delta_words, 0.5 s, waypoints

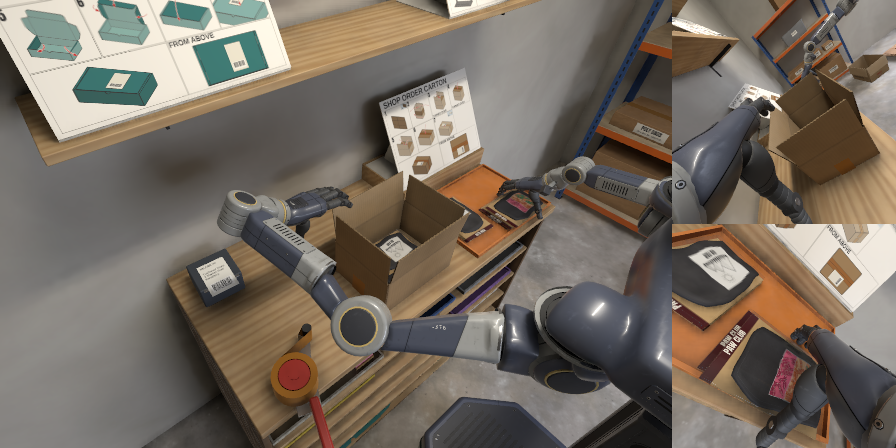R 619 897 994, 2 100 -1, -62 1 79, 96, tips 15 -29 113, 21 123 113, 4 123 115, -13 124 111, -28 118 91. L -28 649 637, 29 93 23, -72 37 -58, 96, tips 15 36 106, 21 -129 107, 4 -130 108, -12 -131 104, -31 -125 83. Base. Camera 932, 0 70 71, 100 0 0

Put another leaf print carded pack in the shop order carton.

R left 7 down 2 away 5 tipaway 1 cw 1 tipleft 1t500500500i500500500m500500501r500500500l500501499 L right 0 tipaway 0t500500500i500500500m500500500r499499500l500500500 B500500500
